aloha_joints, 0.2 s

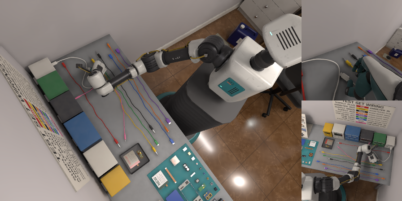R joints 20 38 64 -3 -108 153, 326 -654 28, 11 -41 -91, -97 -26 0, 15, tips 17 26 106, 17 68 108, 6 44 74, -10 41 66, -21 39 60. Torso joints 335. Base. Camera 638 -206 1118, -34 -5 -94, -61 77 18
[0.340, 0.666, 1.126, -0.048, -1.877, 2.670, 0.16, 0.017, 0.026, 0.106, 0.017, 0.068, 0.108, 0.006, 0.044, 0.074, -0.010, 0.041, 0.066, -0.021, 0.039, 0.060, 0.335, 0.000, 0.000, 0.000]

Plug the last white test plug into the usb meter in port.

[0.381, 0.656, 1.043, -0.068, -1.834, 2.665, 0.15, 0.017, 0.027, 0.106, 0.017, 0.068, 0.108, 0.006, 0.044, 0.074, -0.010, 0.041, 0.066, -0.021, 0.039, 0.059, 0.335, 0.000, 0.000, 0.000]
